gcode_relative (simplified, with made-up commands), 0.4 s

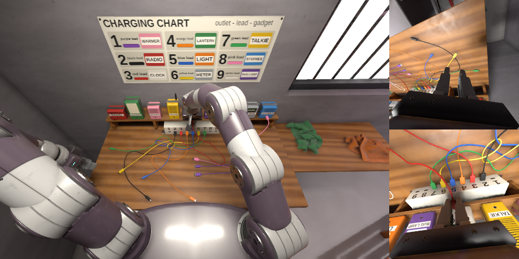R 584 11 961, 30 0 -95, -2 100 -1, 12. L 302 420 1028, 24 -20 -95, 48 87 -6, 23. Base. Head 0 52. Camera 18 2 1619, 61 0 -79, 0 -100 0

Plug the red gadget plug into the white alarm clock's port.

T1 G91 G1 X12.8 Y-0.5 Z-2.8 A0.3 B-0.1 C-0.7 S0.0
